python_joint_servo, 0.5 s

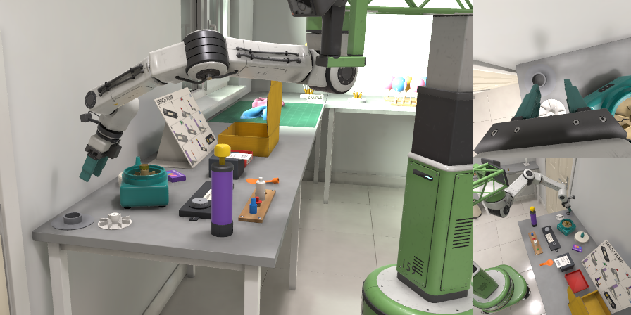R joints -16 100 120 74 -94 -41 153, 949 -220 130, 40 -21 -89, -54 -84 -4, 48. Torso joints 407. Base. Camera 989 1175 537, -31 -92 -26, -95 32 1
arm.servo_j([-0.287, 1.745, 2.091, 1.292, -1.644, -0.716, 2.679])
arm.gripper.move(0.048)
torso.move(0.407)
base.move(0.000, 0.000, 0.000)

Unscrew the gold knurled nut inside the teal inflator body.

arm.servo_j([-0.148, 1.799, 2.052, 1.363, -1.840, -1.048, 2.762])
base.move(0.000, 0.000, 0.001)
